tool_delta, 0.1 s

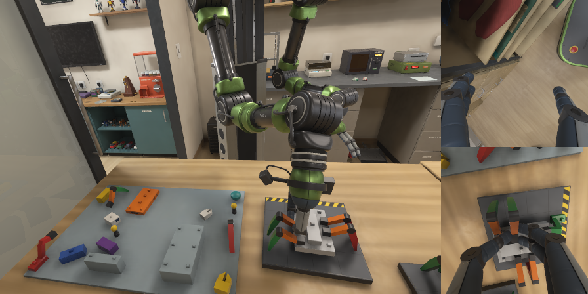R 135 381 330, -2 99 11, 24 -10 97, 6, tips 0 -12 144, 12 11 146, -12 11 146. L 474 514 803, 19 91 -38, -40 42 81, 126, tips 0 75 145, 12 -74 147, -12 -74 147. Base. Camera 1312, -4 48 87, 100 8 0

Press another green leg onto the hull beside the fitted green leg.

R500501500501500500494t500528484i500472484m500471483 L500500500 B500500500
